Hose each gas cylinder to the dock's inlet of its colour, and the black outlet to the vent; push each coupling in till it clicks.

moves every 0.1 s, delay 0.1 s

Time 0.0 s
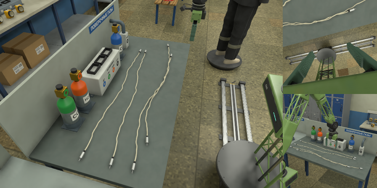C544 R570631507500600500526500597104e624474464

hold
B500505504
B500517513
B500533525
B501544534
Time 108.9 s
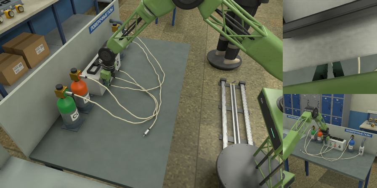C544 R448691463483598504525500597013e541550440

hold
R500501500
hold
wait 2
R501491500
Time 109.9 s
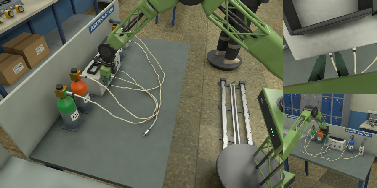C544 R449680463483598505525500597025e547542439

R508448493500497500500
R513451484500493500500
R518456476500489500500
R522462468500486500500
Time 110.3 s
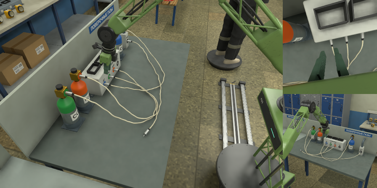C544 R452661459483598504520500598025e555531436

R525471464500483499500
R527483462500482499500
R528496461499481500500
R529509460499481500500
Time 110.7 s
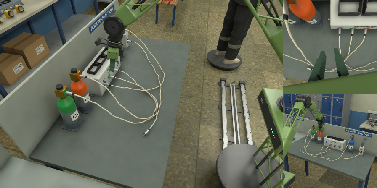C544 R463648445482598500497500600025e566517428

R530517460500481499500
R529523459500482499500
R529526460500482500500
R529527462500482500500
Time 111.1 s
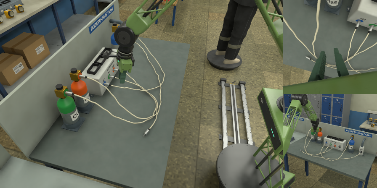C544 R477656425483598494466500594025e570512418

R528528462500482499500
R528530462499482499500
R528532463499483499500
R527533465500483500500
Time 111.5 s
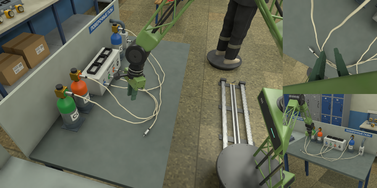C544 R488667411485598490444500583025e569513413

R526532465500484500500
R525531467500485500500
R522529471500486499500
R516522478499489499500
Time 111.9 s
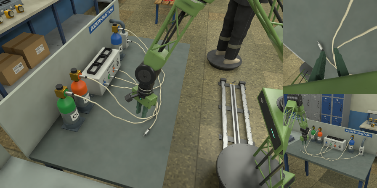C544 R500681396488598488426499567025e564517404

R511514485499493500500
R507508492500496500500
R504505495500498500500
hold
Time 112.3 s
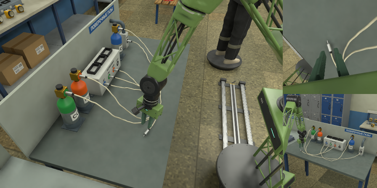C544 R505688388490599486418500557025e560521400

hold
hold
hold
hold
R500507500500499500500
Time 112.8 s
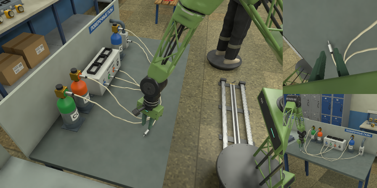C544 R506689388490598486418500557025e560521400

R500515500
R500523500500498500500
R500526500
R500522500
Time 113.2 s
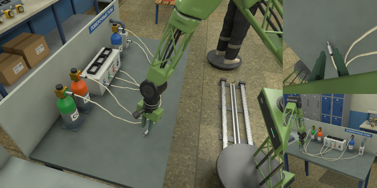C544 R506694388490598485417500556025e556525400

R500515500
R500509500
R500506500
hold
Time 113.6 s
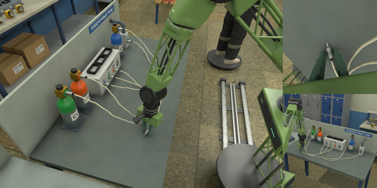C544 R506702388490598485417500555025e551531399

R500501500
hold
hold
R499501500500500500490
R499501500500500500490
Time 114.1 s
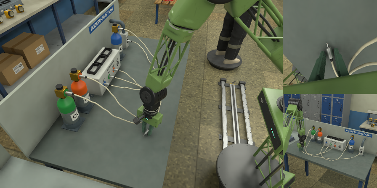C544 R506702388490598485417500555025e551531399

R499501500500500500490
R500500500500500500485
hold
hold
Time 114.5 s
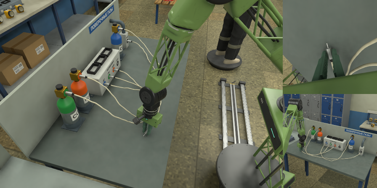C544 R506702388490598485417500555014e551531399

hold
hold
hold
hold
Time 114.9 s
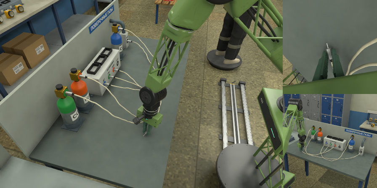C544 R506702388490598485417500555013e551531399

R500491500
R500480502
R498467509500502500500
R496460517500505500500
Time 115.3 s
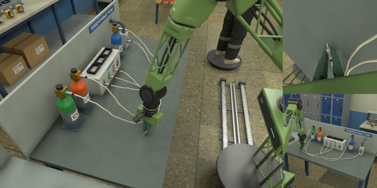C544 R506698388490598485417500555013e554528400

R493459529500509500500
R491462538500511500500
R490469545500513500500
R489474548500514500500
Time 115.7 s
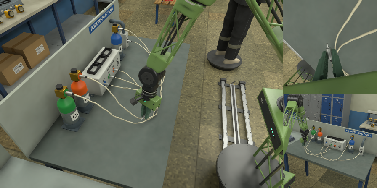C544 R502680402488598487425500567013e566515411

R487482551500515500500
R487489554500516500500
R487492555501516500500
R488494555501516500500
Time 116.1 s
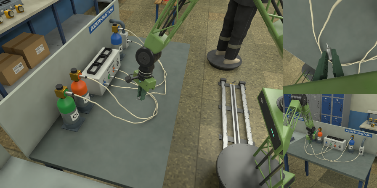C544 R497673422486598489440500580013e569514421

R487495555500517500500
R487495556500517500500
R488495555501516500500
R487495555501516500500
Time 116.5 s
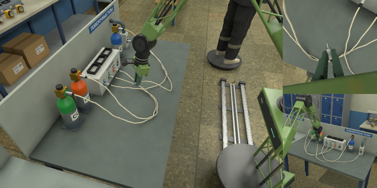C544 R492670446484598493462501593013e569516434

R487495555500516500500
R487495555500516500500
R488494555501516500500
R488495555501516501500
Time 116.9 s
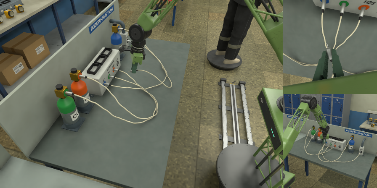C544 R486668470483599497485501599013e569519446

R488495555501516501500
R487495555500516500500
R487499553500516500500
R487507550501515500500
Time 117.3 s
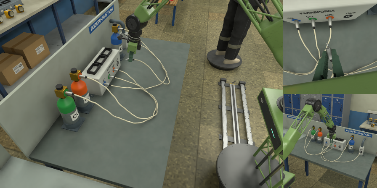C544 R480665493483598501510501600013e568524458

R487521535501510500500
R487536520500505500500
R488543509
R490541504
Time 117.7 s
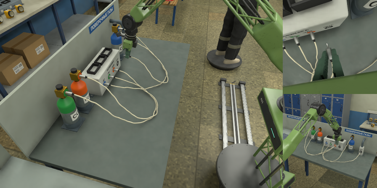C544 R475674509484599504525500597013e562535467

R492532501501500501500
R494523501
R497513500
R499508500
